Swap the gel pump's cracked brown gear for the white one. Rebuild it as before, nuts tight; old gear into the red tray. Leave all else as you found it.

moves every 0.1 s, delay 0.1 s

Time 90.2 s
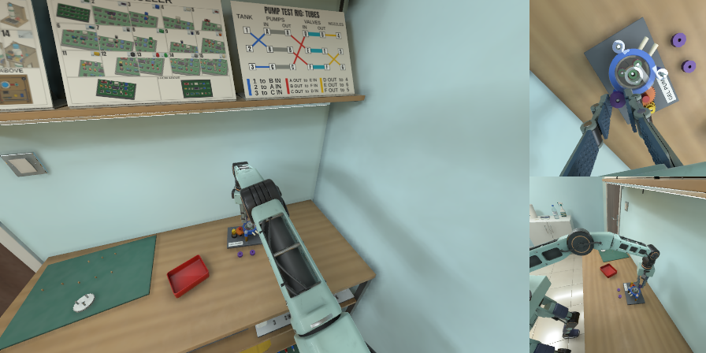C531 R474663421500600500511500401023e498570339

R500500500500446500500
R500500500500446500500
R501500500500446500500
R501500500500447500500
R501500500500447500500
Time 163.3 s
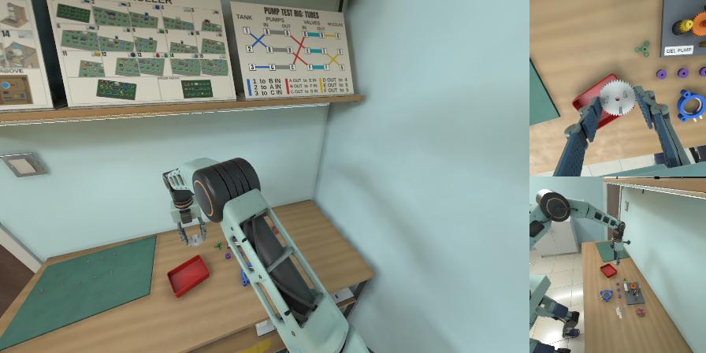C531 R432647378500600500598500521055e484543315

R542503530500539500500
R541503530500539499500
R541503530500540499500
R541503529501540500500
R541503529501539500500
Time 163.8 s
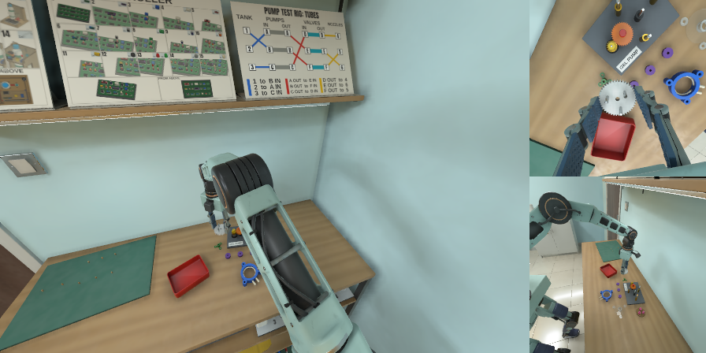C531 R455649394500600500586500449055e490545321

R541503529501539500500
R541504529500539500500
R539504528500538500500
R536506526500535500500
R527513519501526499500
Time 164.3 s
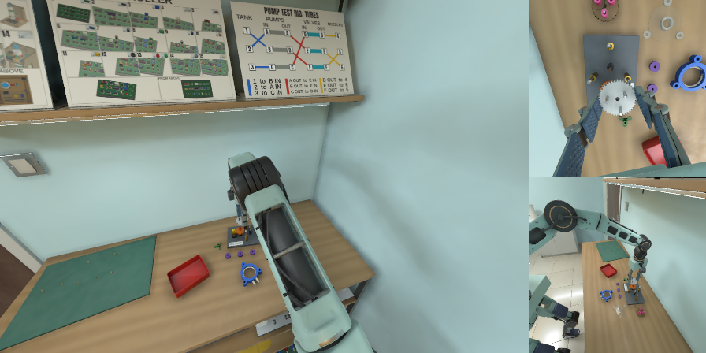C531 R477651410500600500531500405055e495551329

R516519512501516499500
R507518506
R502513501500502500500
R500507499
hold
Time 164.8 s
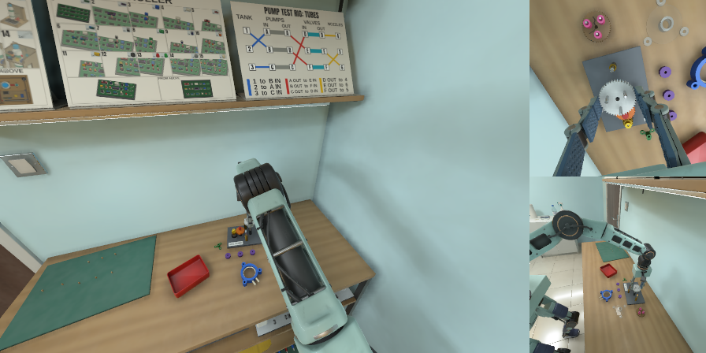C531 R481659413500600500516500401055e496556332

R499501500
hold
hold
hold
R500508499
R500515499500499500500
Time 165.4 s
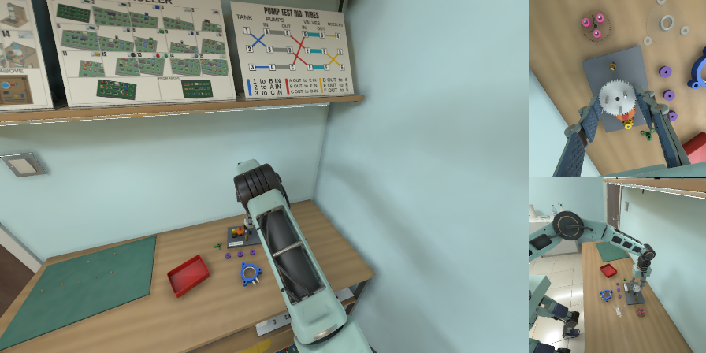C531 R481659413500600500517500401055e495557332

R500515499
R500508500
R500504499
R500503500
hold
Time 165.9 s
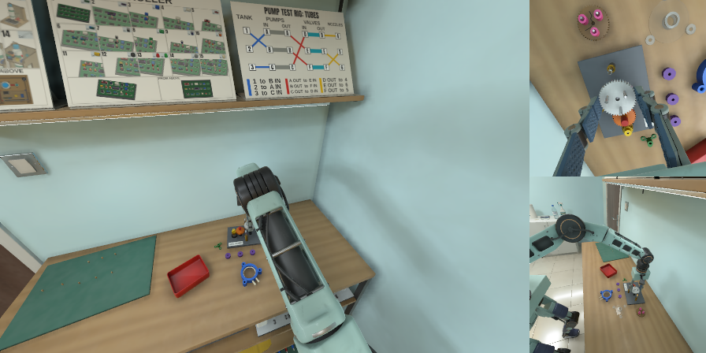C531 R481665412500600500517500402055e495559333

R500501500
R500500500
hold
R500501500
R500506500
R500511500
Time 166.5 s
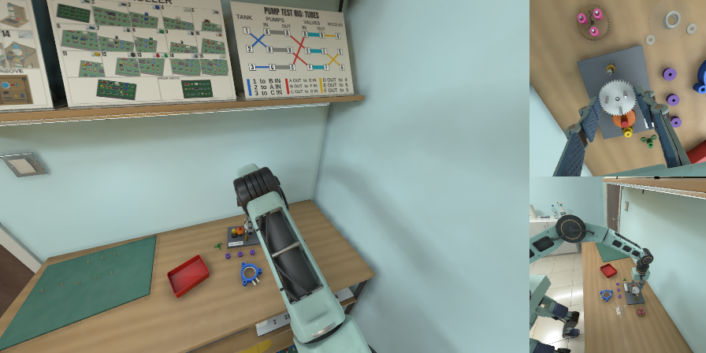C531 R481666412500600500517500402055e495560333

R500513500
R500513500
R500510500
R500506500
R500502500
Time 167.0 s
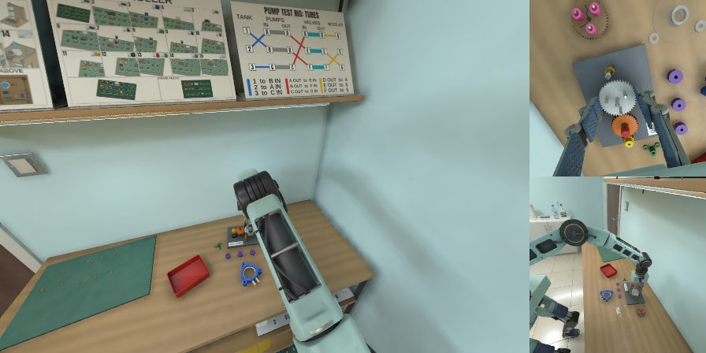C531 R481672412500600500517500402055e494563335

hold
hold
R500502500500500500514
hold
hold
hold
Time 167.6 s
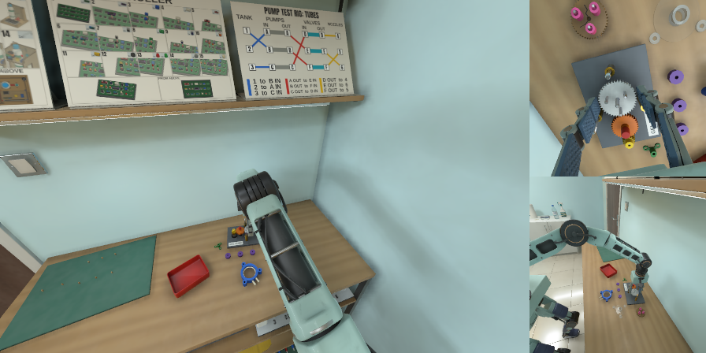C531 R481672412500600500517500402070e494563335

R500494500
R500484500
R501471501
R503460501
R513462504
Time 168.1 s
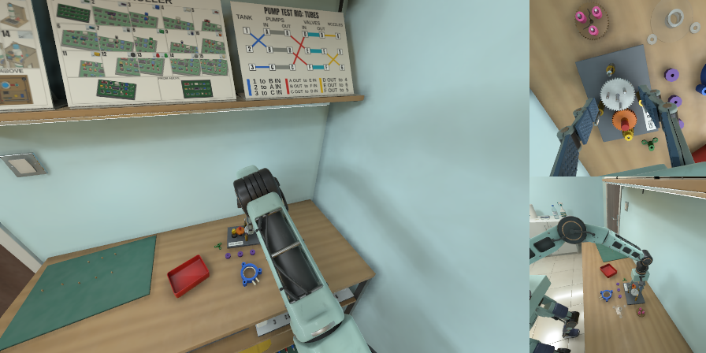C531 R481664412500600500517500402070e496557332

R531478509
R545495514499501500460
R549503515499501501460
R543513513500500500460
R534527510500500500460
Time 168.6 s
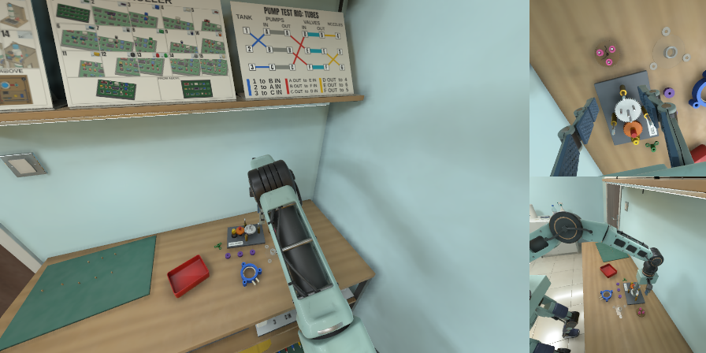C531 R500656418500600500516500401058e506556336

R521536506500500500470
R510535504
R503527501
R501518500
R500511500
